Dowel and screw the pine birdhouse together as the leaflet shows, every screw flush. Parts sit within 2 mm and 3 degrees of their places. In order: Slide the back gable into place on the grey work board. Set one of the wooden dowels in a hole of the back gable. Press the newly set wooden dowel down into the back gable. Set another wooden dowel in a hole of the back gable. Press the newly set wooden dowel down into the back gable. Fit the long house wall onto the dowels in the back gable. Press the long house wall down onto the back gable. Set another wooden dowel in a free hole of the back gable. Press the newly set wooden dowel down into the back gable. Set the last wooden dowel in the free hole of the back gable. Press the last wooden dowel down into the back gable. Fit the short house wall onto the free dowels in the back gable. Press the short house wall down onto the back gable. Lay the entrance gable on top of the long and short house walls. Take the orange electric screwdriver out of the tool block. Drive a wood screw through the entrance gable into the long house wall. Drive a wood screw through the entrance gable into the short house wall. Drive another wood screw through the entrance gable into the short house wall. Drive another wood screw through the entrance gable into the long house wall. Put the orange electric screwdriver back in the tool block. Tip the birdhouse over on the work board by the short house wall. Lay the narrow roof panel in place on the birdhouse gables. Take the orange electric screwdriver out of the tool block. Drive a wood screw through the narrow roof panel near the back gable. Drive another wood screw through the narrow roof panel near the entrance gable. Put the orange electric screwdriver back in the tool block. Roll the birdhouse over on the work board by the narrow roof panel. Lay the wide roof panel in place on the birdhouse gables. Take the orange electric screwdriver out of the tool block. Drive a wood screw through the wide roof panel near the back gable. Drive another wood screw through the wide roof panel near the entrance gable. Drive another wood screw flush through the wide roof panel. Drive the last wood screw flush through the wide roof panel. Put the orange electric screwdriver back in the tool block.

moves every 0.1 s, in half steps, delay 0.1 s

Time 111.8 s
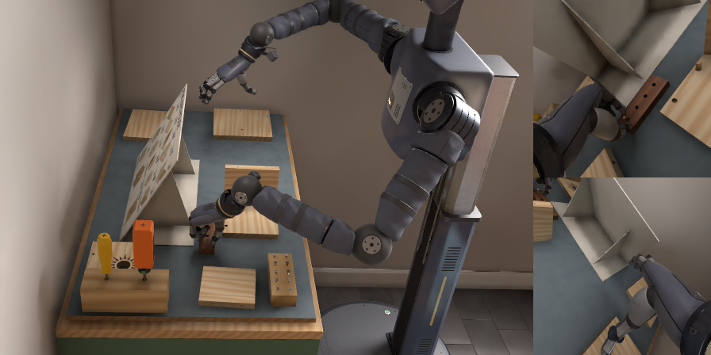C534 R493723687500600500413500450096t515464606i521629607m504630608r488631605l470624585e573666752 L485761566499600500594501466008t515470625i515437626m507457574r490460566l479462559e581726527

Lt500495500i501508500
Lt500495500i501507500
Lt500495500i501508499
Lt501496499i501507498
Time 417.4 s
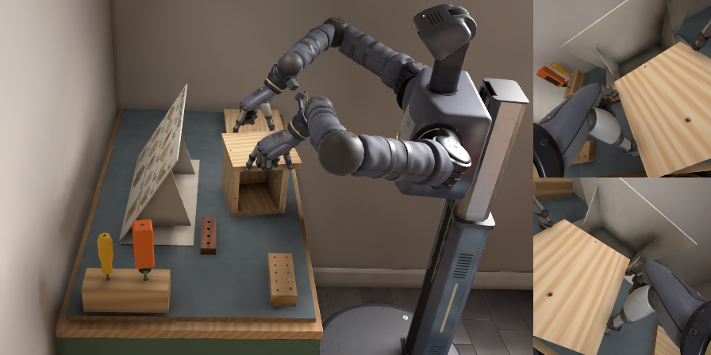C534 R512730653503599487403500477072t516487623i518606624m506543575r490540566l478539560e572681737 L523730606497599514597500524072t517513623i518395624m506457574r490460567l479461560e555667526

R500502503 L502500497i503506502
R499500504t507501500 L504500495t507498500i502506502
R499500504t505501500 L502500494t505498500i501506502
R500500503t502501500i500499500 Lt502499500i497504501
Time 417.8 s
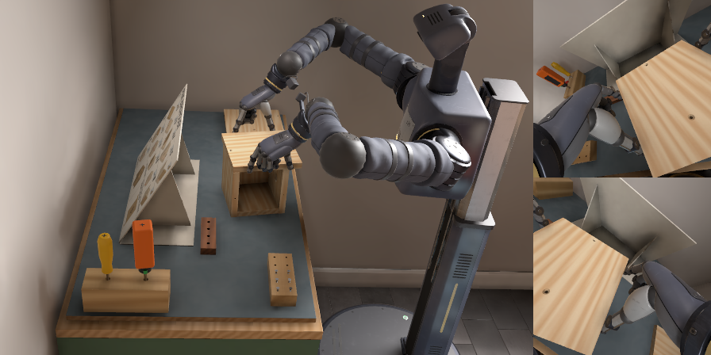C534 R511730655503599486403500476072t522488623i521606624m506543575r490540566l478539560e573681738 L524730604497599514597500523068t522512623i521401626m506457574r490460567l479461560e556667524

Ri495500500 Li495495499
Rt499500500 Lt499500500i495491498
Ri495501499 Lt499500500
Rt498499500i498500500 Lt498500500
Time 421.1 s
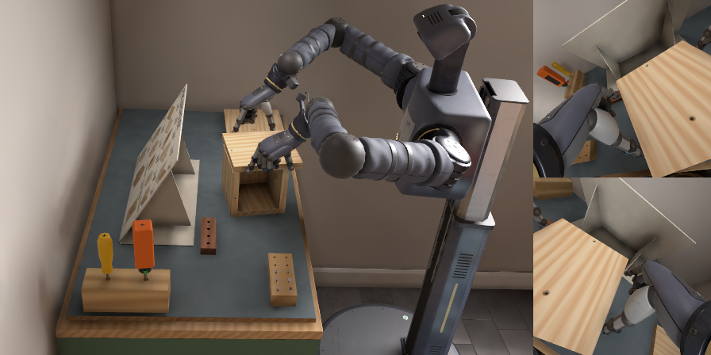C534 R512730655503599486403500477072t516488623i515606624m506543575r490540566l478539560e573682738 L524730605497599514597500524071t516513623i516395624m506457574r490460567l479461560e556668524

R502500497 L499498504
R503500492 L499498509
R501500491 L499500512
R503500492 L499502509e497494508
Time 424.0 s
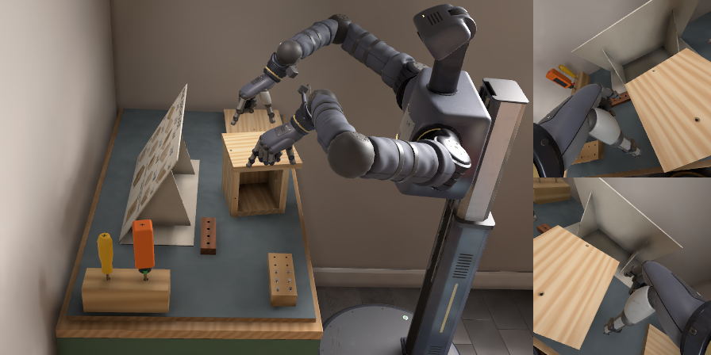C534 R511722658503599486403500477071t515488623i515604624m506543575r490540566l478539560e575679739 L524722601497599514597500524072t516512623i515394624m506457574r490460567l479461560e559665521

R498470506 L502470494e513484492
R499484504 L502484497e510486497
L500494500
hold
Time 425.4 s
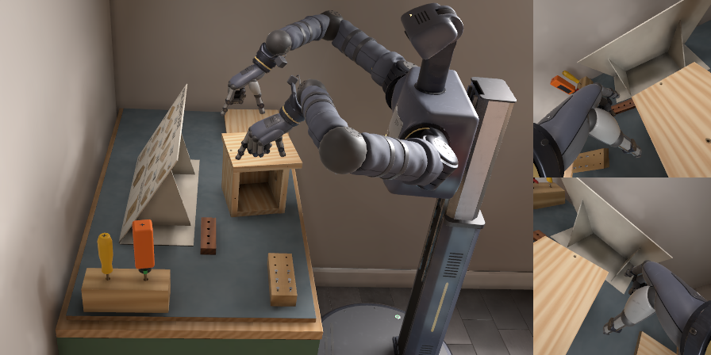C534 R501717659504599487403501477071t515488623i515604624m506543575r490540566l478539560e568676740 L515717600498599514597499524072t516512623i515394624m506457574r490460567l479461560e555661520

hold
hold
hold
hold
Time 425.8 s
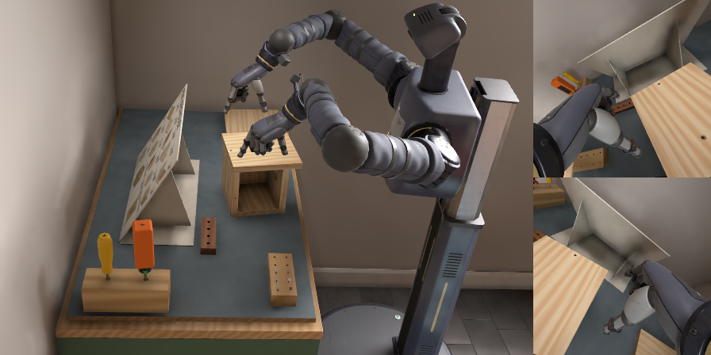C534 R504716660503599486403500477071t515488623i515604624m506543575r490540566l478539560e569676740 L518716601497599514597500523072t516512623i515394624m506457574r490460567l479461560e555661520

hold
hold
hold
hold
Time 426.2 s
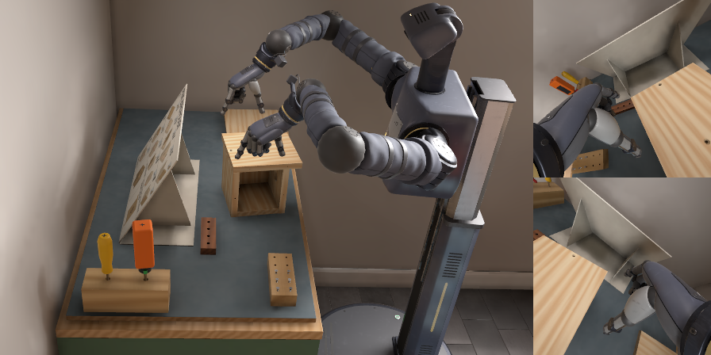C534 R503716660503599486403500477071t515488623i515604624m506543575r490540566l478539560e569676740 L517716601497599514597500524072t516512623i515394624m506457574r490460567l479461560e554661520

hold
Ri500502499
Rt518511503i501510496m500500507r500500502
Rt549541496i504520490m498514534r500501520l501498506
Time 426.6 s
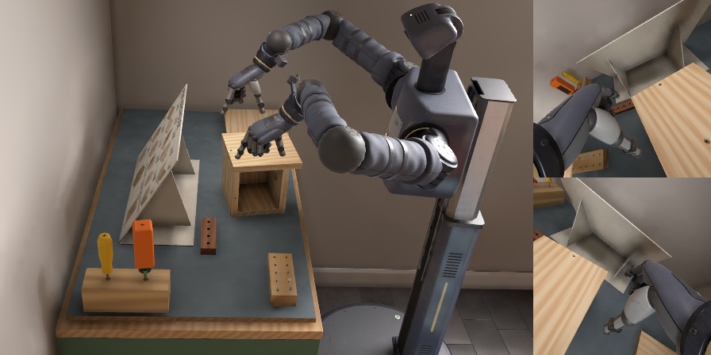C534 R503716659503599486403500477071t515488623i515604624m506543575r490540566l478539560e569676740 L517716601497599514597499524072t516512623i515394624m506457574r490460567l479461560e555661520

Rt560571478i509534479m497559550r496531550l496510532
Rt538590458i510531477m498602524r493583543l486547544
Rt495582454i507520483m500592498r492602511l480578523
Ri503508492m502553480r496577483l482571498
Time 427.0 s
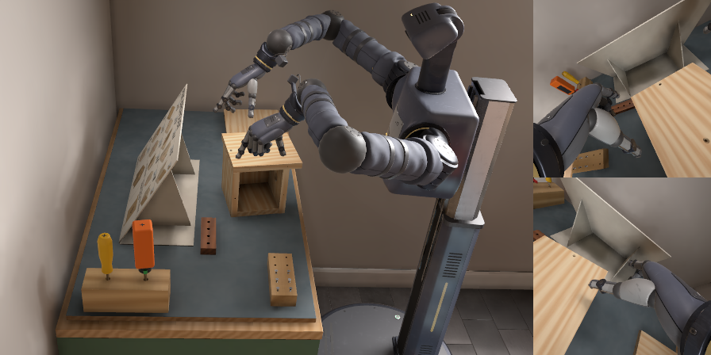C534 R503716659503599486403500477046t581567596i525638604m503618624r484590621l470561602e569676740 L517716601497599514597500524072t516512623i515394624m506457574r490460567l479461560e555661520

Rt480523487i501501498m501513491l490539484
Rt496501500i496489510m500493505r500505495l499509493
Rt497486509i491458525m499452518r501478514l502494504
Rt489471513i492427526m500410498r504426516l509457513
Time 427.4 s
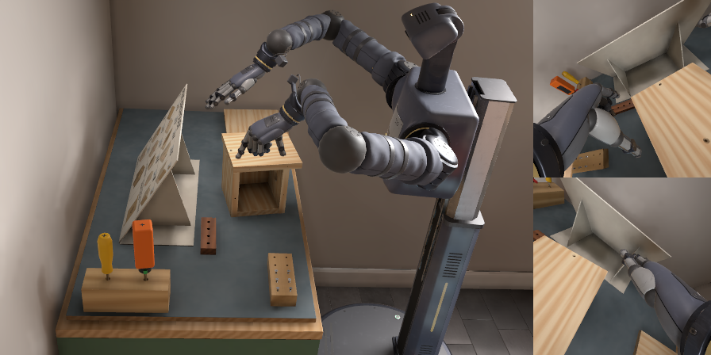C534 R503716659503599486403500477025t558602576i525639603m504646609r482643599l457617591e569676740 L517716601497599514597500524072t516512623i515394624m506457574r490460567l479461560e555661520

Rt477460508i495427514m502410467r507402481l517427491
Rt469457496i499445500m503444451r507423454l517432465
Rt476470494m502482465l517465460
Rt485482495l508494476
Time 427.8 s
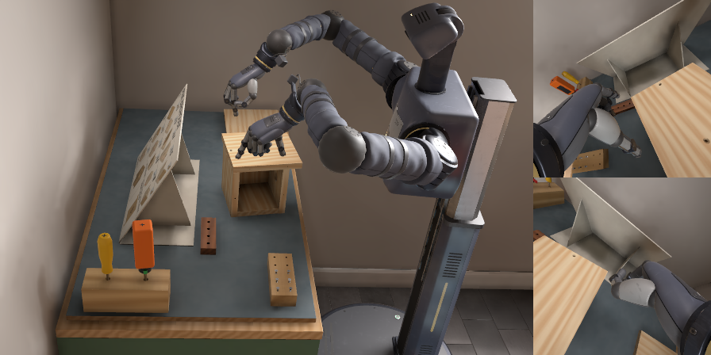C534 R503716659503599486403500477000t538564587i517559627m505546590r489545591l471545587e569676740 L517716601497599514597500524072t516512623i515394624m506457574r490460567l479461560e555661520

Rt495494498m500500495r500499493l501499492
Rt498497498i501496499r500501495l501500496
Rt498498499i500498500r500501496l500500497 Li501500500m500500505
Rt497498499 Li504500501m499494525
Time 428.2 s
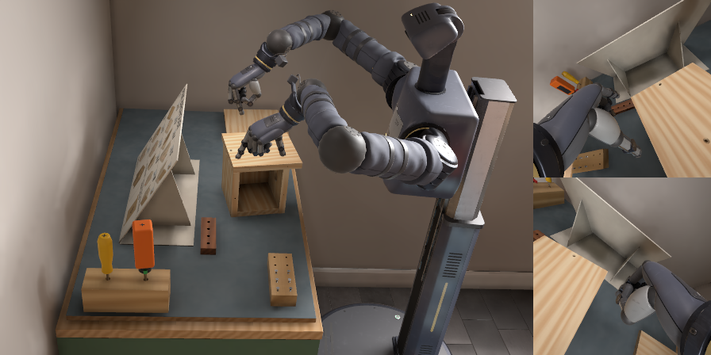C534 R503716659503599486403500477000t524546582i517549625m506544575r490540568l479538562e569676740 L517716601497599514597500524072t516512623i515394624m506457574r490460567l479461560e555661520

Rt499499499 Li507500501m499470545
Rt499500499 Li507500501m500446544
Lm501450527
Lm501465506
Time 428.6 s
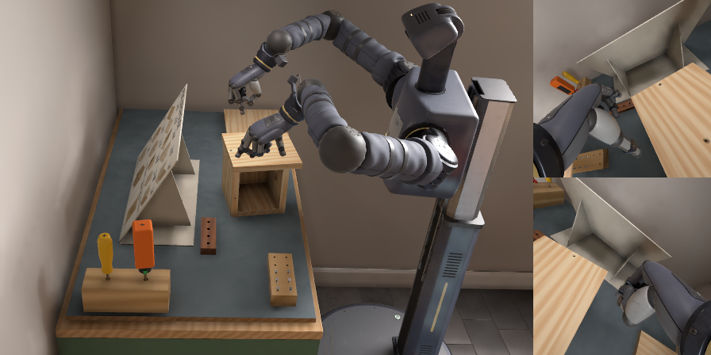C534 R503716659503599486403500477000t522544580i517547624m506544574r490540566l478538560e569676740 L517716601497599514597500524084t515512623i522394624m505432618r490460567l479461560e555661520

Lm501482500
hold
R501500498499498502500 L500496497t500495501i500505500m500507500
R505500494496490505500 L491478489t500488501i500512500m500512500
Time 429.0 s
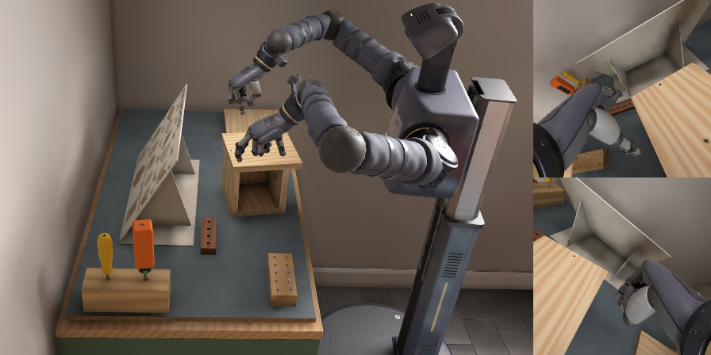C534 R503716659503599486403500477000t521544580i517547624m506544574r490540566l478538560e569676740 L517716601497599514597500524096t515512623i523396625m506395625r490460567l479461560e555661520

R507498487496480509500 L482458474498502499500t500487501m500512500
R510498483494470515500 L468446455t500488500
R514498478492464519500 L456442438497504500500t499495500m500505500
R513498475489460519500 L443456425494506501500i500501500m500501500
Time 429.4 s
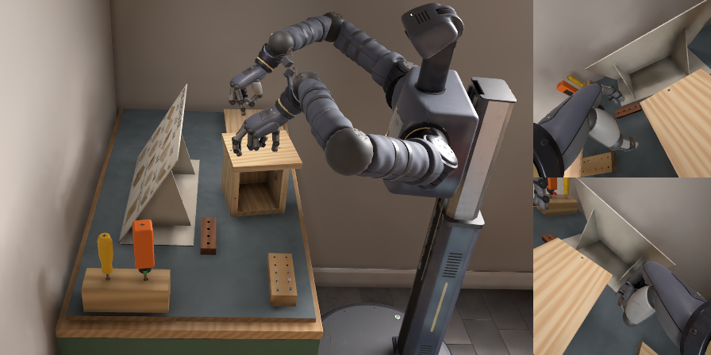C534 R504716657498599483407492463000t521544580i517547624m506544574r490540566l478538560e570679742 L513708595498599513597499523076t516499624i523408625m506407625r490460567l479461560e558661515

R512498474488456521500 L436474414496506499500t500489501i500508501m500506500r500500498l500500499e531518461
R513500475489456522500 L432488409496504499500t500498500i500502500m500501500r500500499l500501500e529520464
R513498475489456522500 L432496409494504501500t501488500i500506500m500506499r500500498l500500499e522522469
R513498475488456521500 L432500409494506501500t500504500i500499500m500500499r500500501l500500501e518522476
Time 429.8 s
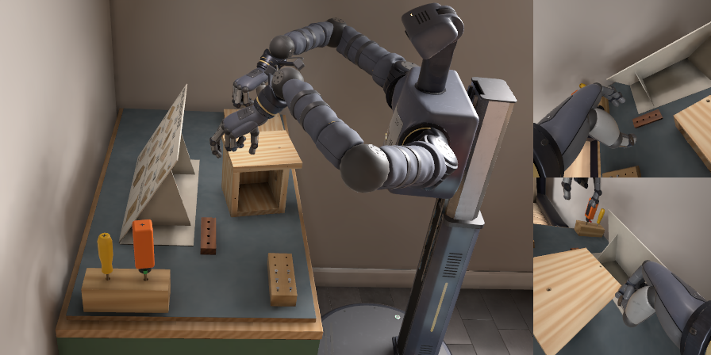C534 R507716651490596474426475437000t521544580i517547624m506544574r490540566l478538560e573685745 L499701577499599510598499519063t515491625i523413626m506412625r490460565l479461559e565664507

R512500474488456521500 L432500409494506501500m500499500
R512500474489458522500 L432500409494506501500t500506500m500498501
R510504475490460520500 L432502409494506501500
R507522480492468514500 L434504408494504501500
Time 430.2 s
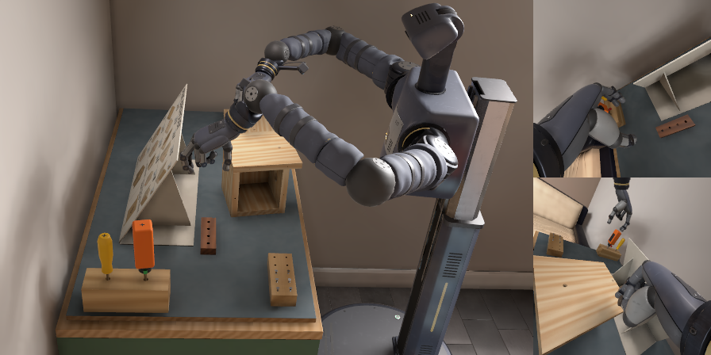C534 R509715644485591461456459420000t521544580i517547624m506544574r490540566l478538560e573692746 L484701556499600506599500514067t515494625i523412626m506411625r490460566l479461560e568669503

R503538482496480509500 L432506409494504501500e489508505
R499542487498490506500 L433510412494506501500e485504511
R500538493e496516495 L434514413494506501500
R500522497e500504500 L438518415496504502500
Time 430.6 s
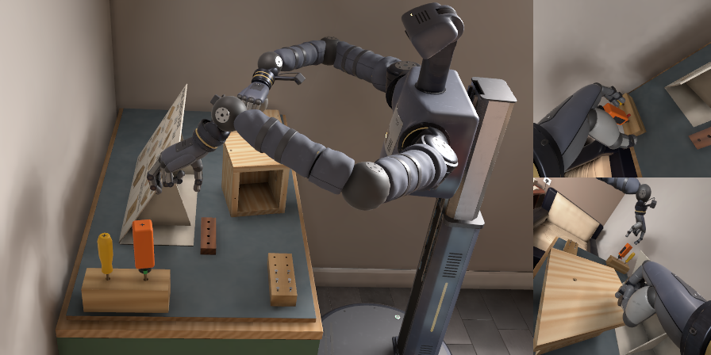C534 R510722640485588455473453416000t521544580i517547624m506544574r490540566l478538560e571700744 L469703536500600502600500510067t515494625i523412626m506411626r490460566l479461560e565671504

L443520425496504502500
L455518440496504499500
L468512459
R502500501 L484506481499502502500
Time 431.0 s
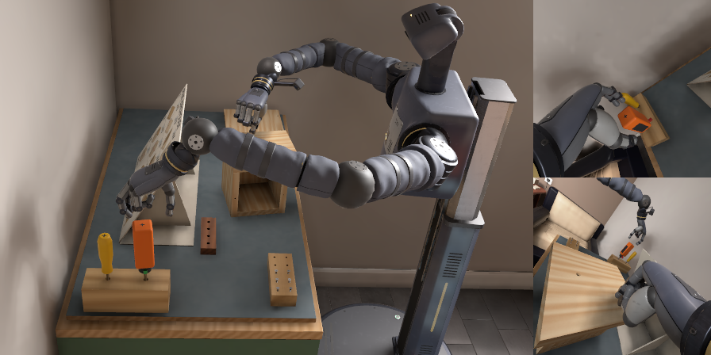C534 R510724640485588455473453416000t521544580i517547624m506544574r490540566l478538560e571701744 L456707518500600500600500507067t515494625i523412626m506411626r490460566l479461560e558674509

hold
L502496501499500502500
hold
R500502500
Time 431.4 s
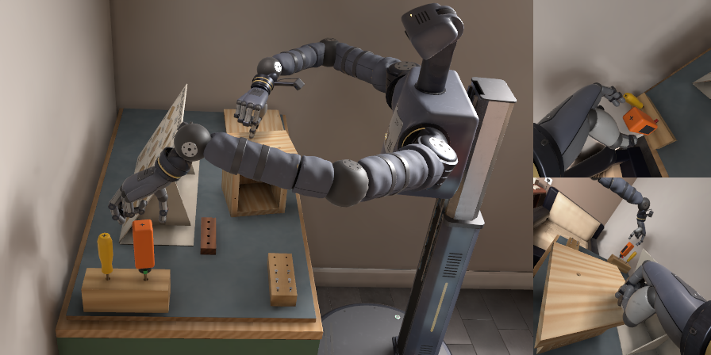C534 R510724640485588455473453416000t521544580i517547624m506544574r490540566l478538560e571701744 L454708516500600499600500506067t515494625i523412626m506411626r490460566l479461560e557675510

R499506502
R500512500
R500514500
R502512501
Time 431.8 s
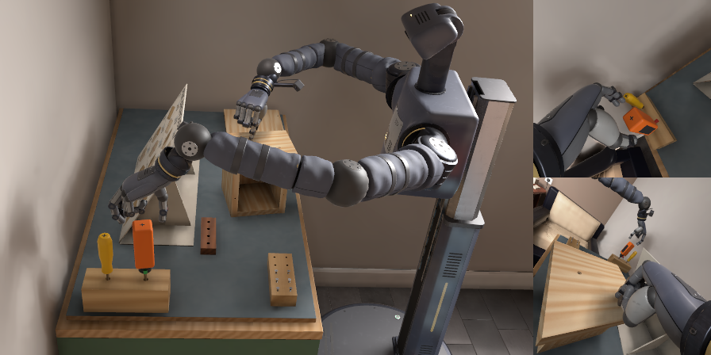C534 R510726640485588455473453416000t521544580i517547624m506544574r490540566l478538560e571702744 L454708516500600499600501506067t515494625i523412626m506411626r490460566l479461560e557675510

R502514501
R500518503i500501500
R500518503501500498500
R500518503i500501500
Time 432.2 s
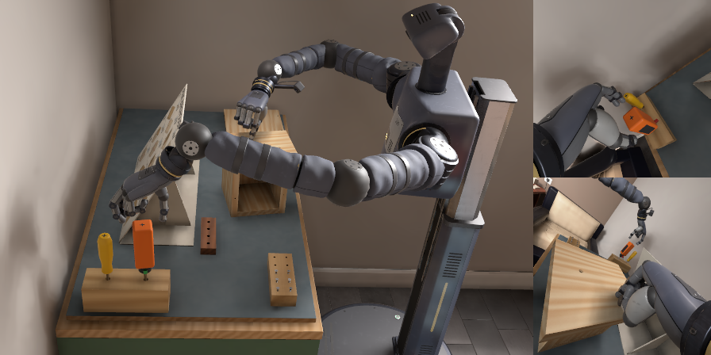C534 R510727640484588455474452416000t521544580i517548625m506544574r490540566l478538560e572702744 L455707516499600499600501506067t515494625i523412626m506411626r490460566l479461560e557675510

R500518503
R500520503
R500520503i500499500
R500520503
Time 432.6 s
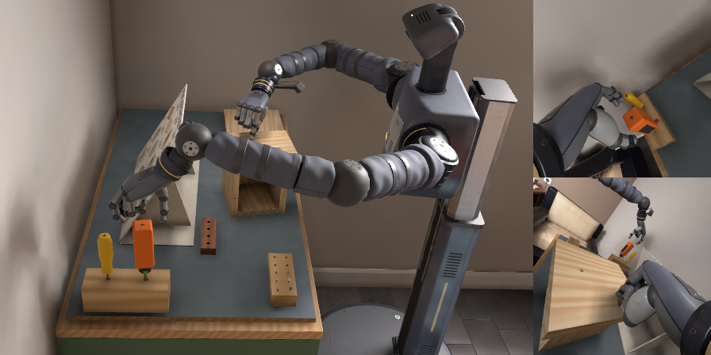C534 R510727641484588455473452416000t521544580i517550625m506544574r490540566l478538560e572703744 L455707516499600499600501506067t515494625i523412626m506411626r490460566l479461560e557675510

L497502500
R498522499i501496499
Ri501495498
Ri501494498
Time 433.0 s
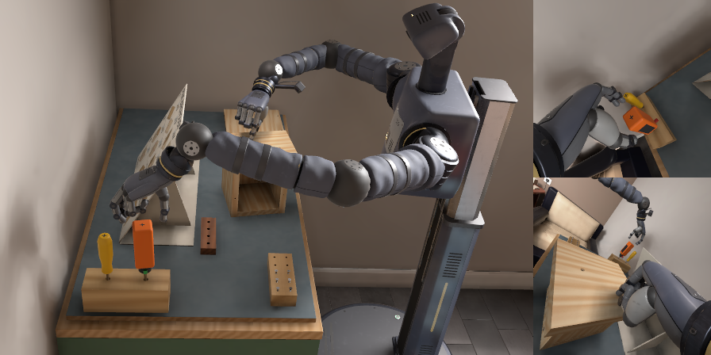C534 R511727641484588454473452417000t521544580i517552626m506544574r490540566l478538560e572703744 L455707516499600499600501506067t515494625i523412626m506411626r490460566l479461560e557675510

hold
Ri501492497
Ri501491497
Ri502489496
R498522499i502488496 L496504499500498500500
Ri502489496 L494510501500490500500
L496516502501482498500
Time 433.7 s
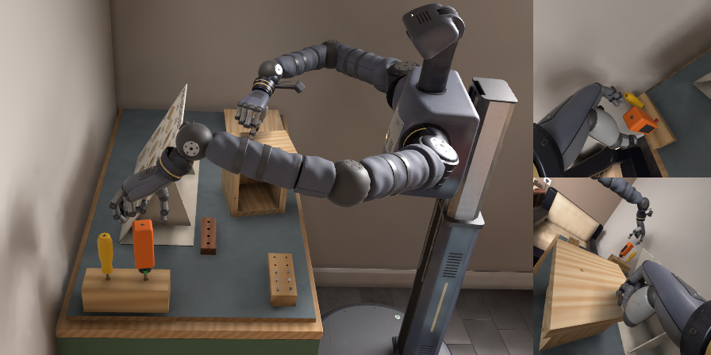C534 R511727641484587454474451417000t521544580i517551626m506544574r490540566l478538560e572703744 L455708516499600499600501508067t515494625i523412626m506411626r490460566l479461560e557675510

Ri501491497 L497524500501478498500
Ri501492497 L497534500501480498500
L498546503500488500500
L498556503
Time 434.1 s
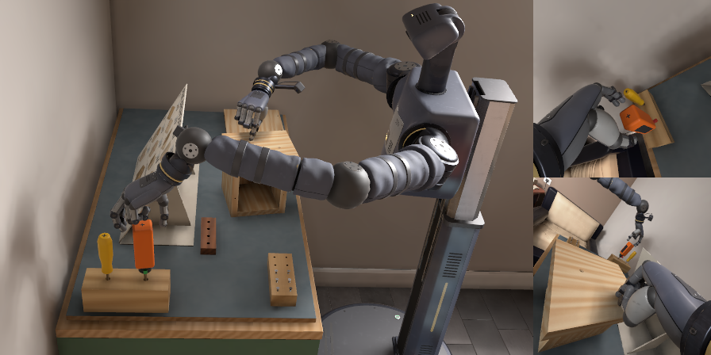C534 R510727641484587454474452417000t521544580i517549625m506544574r490540566l478538560e572703744 L455713516500600500598500521067t515494625i523412626m506411626r490460566l479461560e557676510

Ri502490496 L496560499e503516492
L497558498
L497550500
R499522502i501491497 L499540502
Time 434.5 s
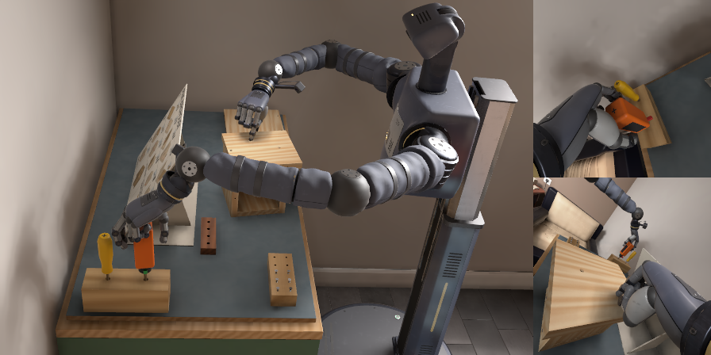C534 R510727641484587454474451417000t521544580i517550625m506544574r490540566l478538560e572703744 L455725516500600500597500523067t515494625i523412626m506411626r490460566l479461560e558680508

L497522500
Ri502489496
Ri502488495
Ri502487495
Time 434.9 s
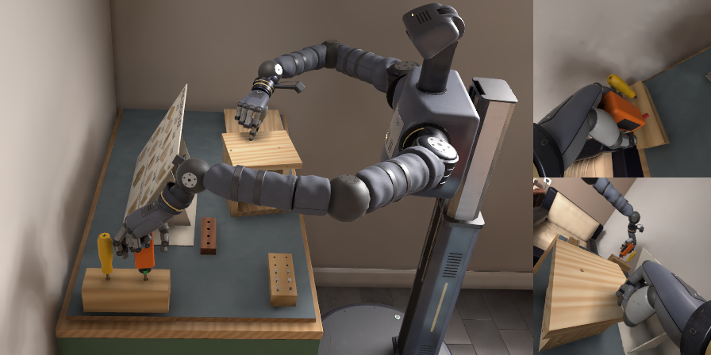C534 R510727641484587454474452417000t521544580i517550625m506544574r490540566l478538560e572703744 L455730516500600500597500523067t515494625i523412626m506411626r490460566l479461560e558682507

hold
hold
Ri502487495 L495502504
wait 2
Lt500501500m500501500
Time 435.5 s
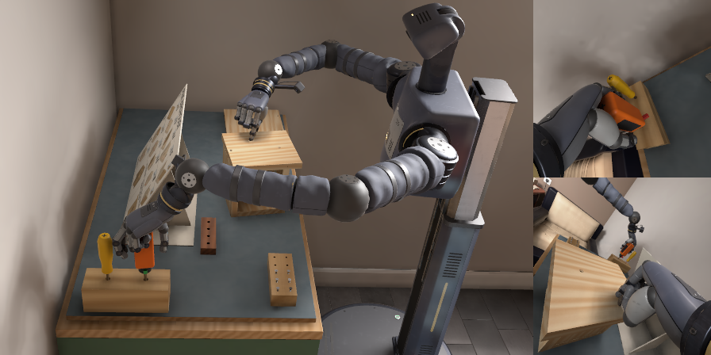C534 R510727640484587454474452417000t521544580i517548625m506544574r490540566l478538560e572703744 L455730516500600500597500523067t515494625i523412626m506411626r490460566l479461560e558682508

Lt500497500i500504500m500505500
hold
Lm500505500
Lt500497500i500504500m500505500
Lt500497500i500504500m500505500
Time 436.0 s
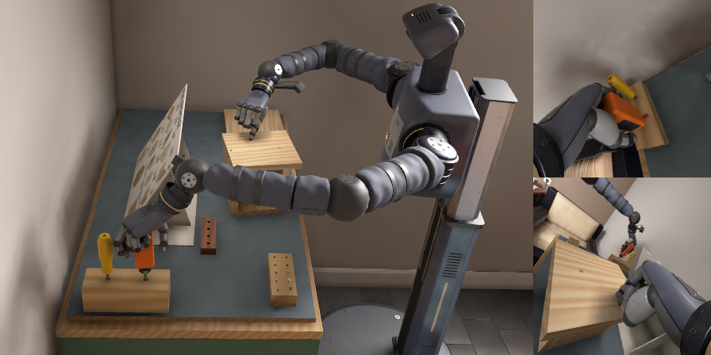C534 R510727640484587454474452417000t521544580i517548625m506544574r490540566l478538560e572703744 L455730516500600500597500523060t515492625i523416626m506417626r490460566l479461560e558682508

Li500504500m500506500
Lt500497500i500505500m500506500
Lt500497500i500505500m500506500
Lt500496500i500505500m500506500
